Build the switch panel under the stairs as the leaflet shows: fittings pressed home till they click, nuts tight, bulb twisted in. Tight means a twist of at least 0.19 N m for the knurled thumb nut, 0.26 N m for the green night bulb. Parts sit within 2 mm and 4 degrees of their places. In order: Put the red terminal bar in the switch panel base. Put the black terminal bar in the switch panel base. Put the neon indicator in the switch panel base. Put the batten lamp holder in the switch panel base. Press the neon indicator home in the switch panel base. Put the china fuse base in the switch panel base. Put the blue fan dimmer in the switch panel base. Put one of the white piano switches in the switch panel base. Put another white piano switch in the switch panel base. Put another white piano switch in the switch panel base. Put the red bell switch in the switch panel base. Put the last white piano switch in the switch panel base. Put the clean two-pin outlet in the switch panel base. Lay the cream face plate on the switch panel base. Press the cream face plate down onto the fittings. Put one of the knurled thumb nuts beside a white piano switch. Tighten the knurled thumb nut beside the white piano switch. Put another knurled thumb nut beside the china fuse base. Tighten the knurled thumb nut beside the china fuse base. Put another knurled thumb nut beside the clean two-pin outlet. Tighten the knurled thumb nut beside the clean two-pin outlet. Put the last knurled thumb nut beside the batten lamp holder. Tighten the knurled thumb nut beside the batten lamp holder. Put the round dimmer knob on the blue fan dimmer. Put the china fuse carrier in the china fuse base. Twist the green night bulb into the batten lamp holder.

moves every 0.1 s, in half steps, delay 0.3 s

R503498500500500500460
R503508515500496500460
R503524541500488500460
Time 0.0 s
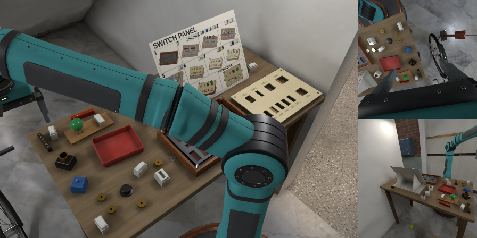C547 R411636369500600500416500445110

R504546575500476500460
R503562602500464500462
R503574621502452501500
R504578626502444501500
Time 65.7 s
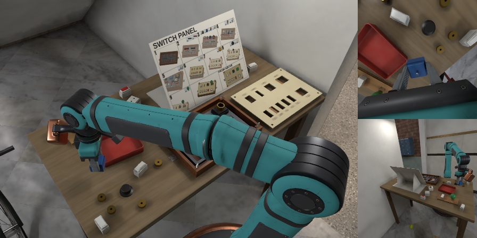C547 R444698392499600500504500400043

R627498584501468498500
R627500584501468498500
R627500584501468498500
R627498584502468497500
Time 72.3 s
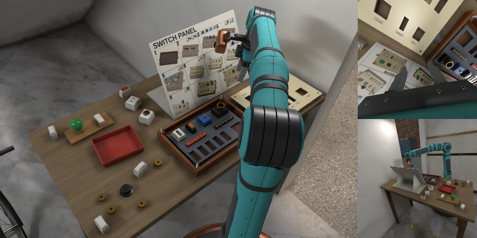C547 R566689493483599503483500401054

R579532607508560509500
R575536608510562510500
R566538607511564509500
R548542600511562509500
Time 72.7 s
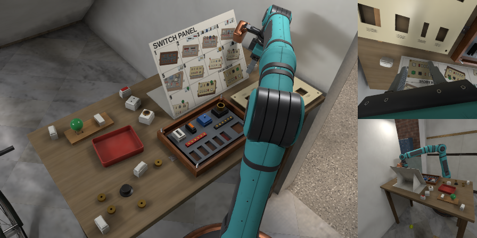C547 R580695511479597511450499414054

R530542588509556507500
R509536566509544505500
R497526546507532503500
R493516522506518502500
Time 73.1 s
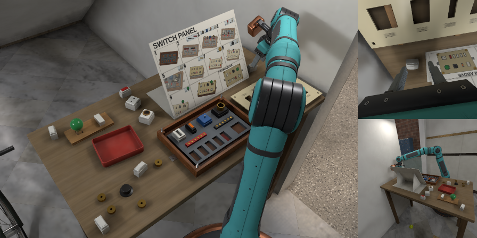C547 R590702529480595524421499438054

R495506509
hold
hold
R490500497
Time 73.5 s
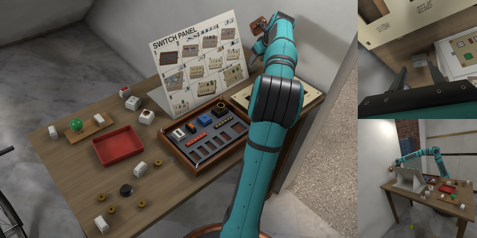C547 R590706535482594529413499450054

R481504498
R481514498
R490524497
R497530498
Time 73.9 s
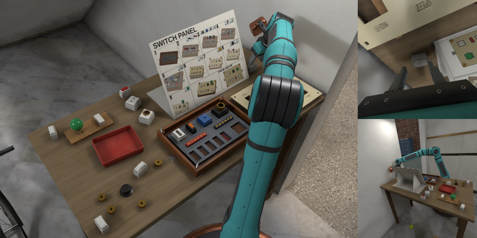C547 R588706536482594530413500450054

R500528497
R500518497
R500506497501500498480
hold
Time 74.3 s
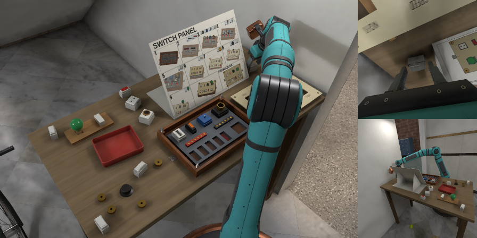C547 R587711536482594530413500450054

hold
hold
R504494498
R516476500500494500500
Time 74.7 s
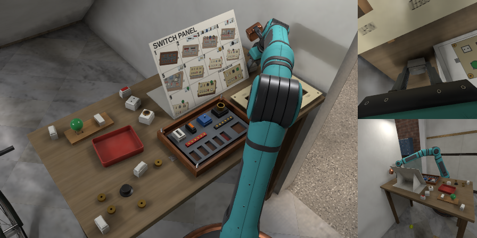C547 R587713536483594530413500450043

R526456493500484500500
R519444457500466500500
R500444413500450500500
R474452379500440500500
R457462368500440500500
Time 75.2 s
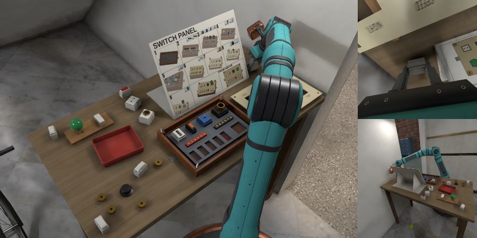C547 R589708535481594529416500445043

R445474367499440502500
R440478367499442502500
R435482366497442500500
R435482366497444500500
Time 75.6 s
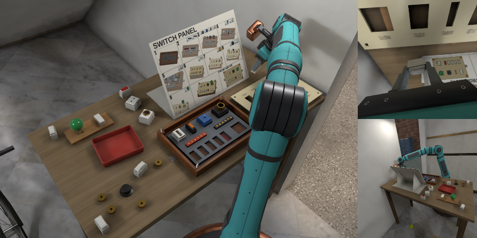C547 R585701515473594522440502420043

R434484365497446500500
R433486367497446500500
R433488367497446500500
R433490367497446500500
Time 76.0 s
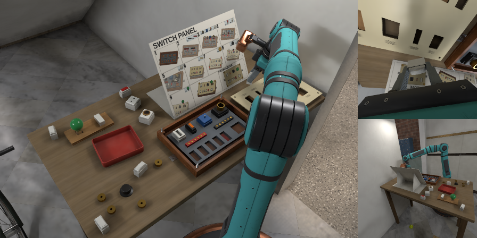C547 R574698493468594511471501404043

R434490368497446500500
R431492368497446500500
R433496369497446500500
R433500369499446502500
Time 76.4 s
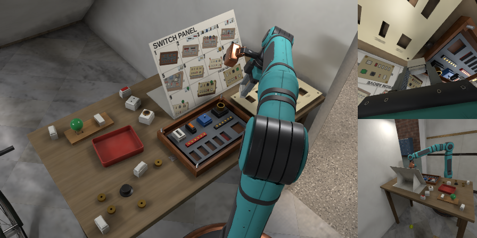C547 R564696473466594501499501400043

R433508369499446502500
R436516372499448502500
R445530387498454499500
R453540406498462499500
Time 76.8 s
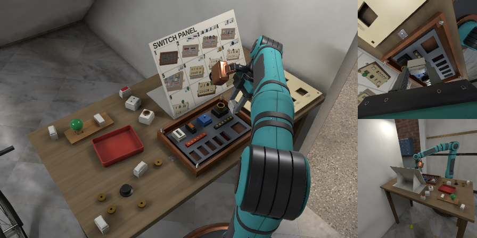C547 R550696447468594489536501407043

R469546437500474500500
R482544462499486502500
R493530484499494502500
R498516493
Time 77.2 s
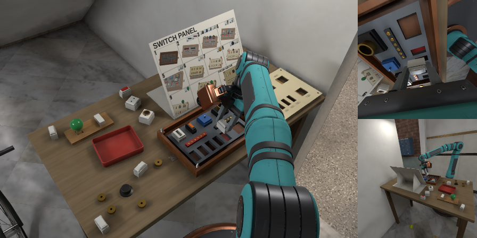C547 R541701429473594480559500419043

hold
hold
hold
R501500498
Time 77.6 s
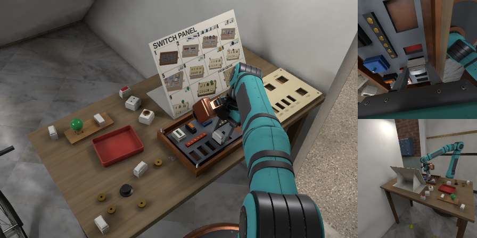C547 R539706426473594478563500422043

R501502498
R501506498
R501510498
R501512498
R501512498
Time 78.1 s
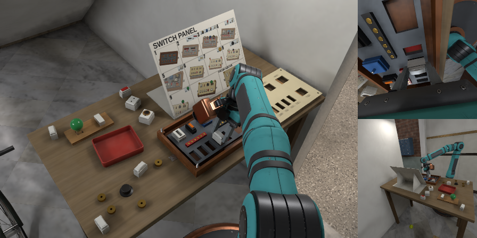C547 R539707425473594479563500422043

R501512498
R501512498
R501510498
R501506498
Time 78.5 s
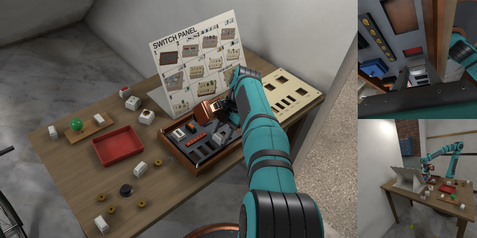C547 R539710426473594479563500422043

R501504498
hold
hold
R501498498
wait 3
R501498498500500500515
R501498498500500500511
hold
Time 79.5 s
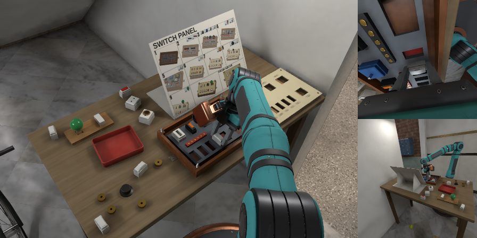C547 R539711426473594478563500422043

hold
R500494497
R495472496501504498500
R483448492502512497505
R448438476505528494500
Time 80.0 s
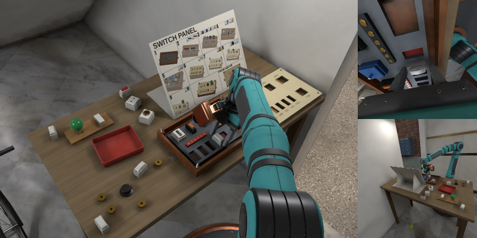C547 R539711426473594478563500422054

R412444460507544491500
R393462451507556488500
R393478451506560487500
R401492454506560487500
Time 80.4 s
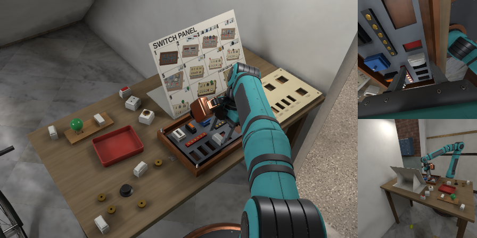C547 R536704425474595481557500418059

R407496459506560487500
R412498460504558488500
R414498460502558488500
R414500460500558487500
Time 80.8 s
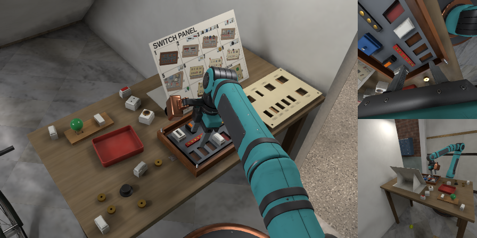C547 R515699416479598495521499402059

R413500458498558486500
R410500456497556488500
R404502454496556489500
R401506451496552489500
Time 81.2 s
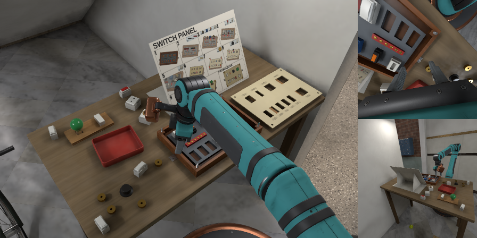C547 R500699409488599502486500401059

R401516451495548491500
R414526457493538492500
R438538468495524496500
R465538480497512498500
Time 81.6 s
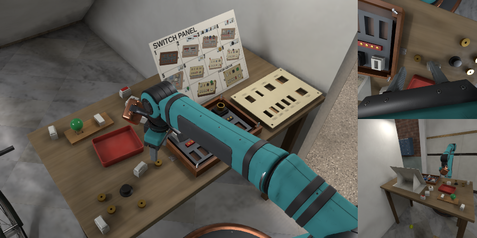C547 R483700401497600503454501411059

R488526490
hold
R500502500
hold
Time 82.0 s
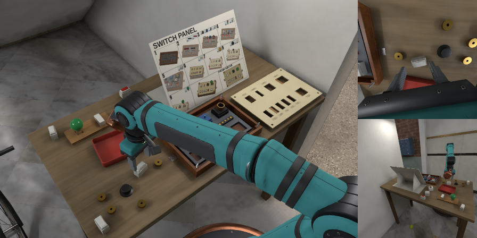C547 R473706396501600501442501419059

hold
hold
R502512497
R502526497
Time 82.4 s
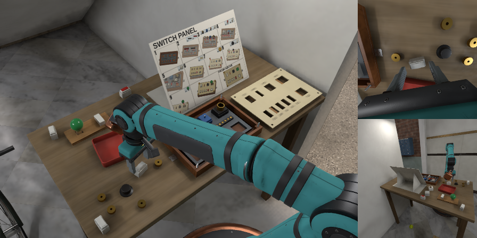C547 R473707396500600500442500419059

R502534497
R501532498
R501520498
R501508498500500500475
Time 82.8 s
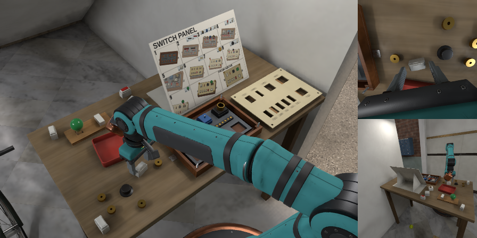C547 R473710395500600500442500419059

hold
hold
hold
R503494500
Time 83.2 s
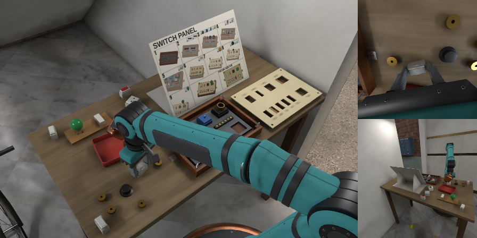C547 R473713395501600500442500419043

R504474501500494503500
R512452502500484503500
R532436508500466500500
R557438515501448498500
R575450522501436498500
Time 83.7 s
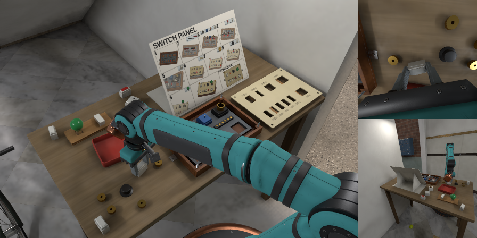C547 R473711396500600500444500417043

R584466523500428500500
R585482525500426500500
R585490525501426498500
R587496523501426498500
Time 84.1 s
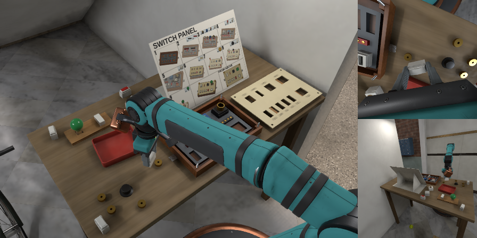C547 R484701399499600500477500403043

R587498523501426498500
R588502524500426497500
R590506526500430497500
R588516524501440498500
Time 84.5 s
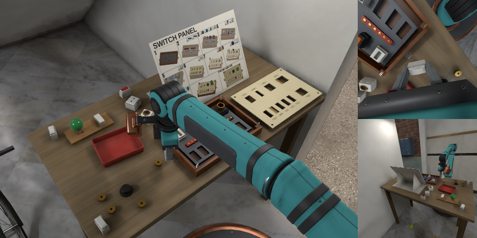C547 R499700403499600500523500403043

R579524522501452498500
R556534517502470497500
R532538511
R515530504
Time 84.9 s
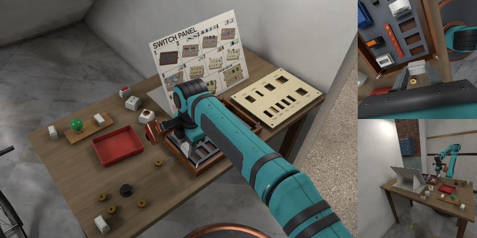C547 R513701407499600500555500417043

hold
hold
hold
hold
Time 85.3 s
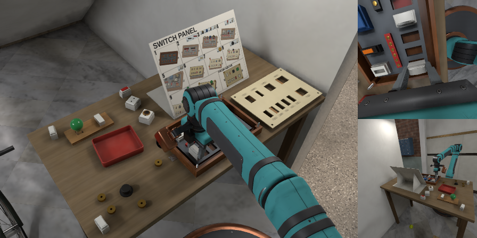C547 R518707409500600500563500422043

hold
hold
R502498501
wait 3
R500500500
R500502500
R502506501
R503508500
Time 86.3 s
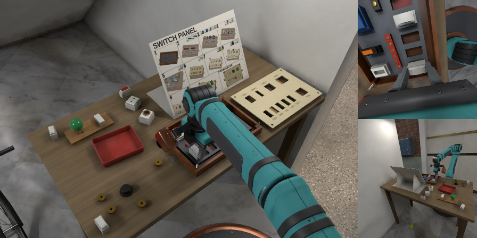C547 R518707409500600501563500422043

R503510500
R501512498
R500514500
R500516500
